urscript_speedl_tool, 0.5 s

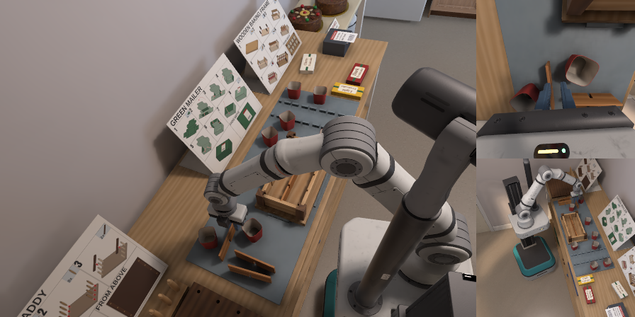R -160 940 456, 0 100 0, 93 0 -36, 18. Base. Camera 1033, -12 79 61, 99 15 0

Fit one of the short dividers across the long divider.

speedl(in_tool([-0.017, -0.023, 0.006, -0.01, 0.01, 0.00]), a=5)
rq_move(212)
set_base([0.000, 0.000, 0.000])
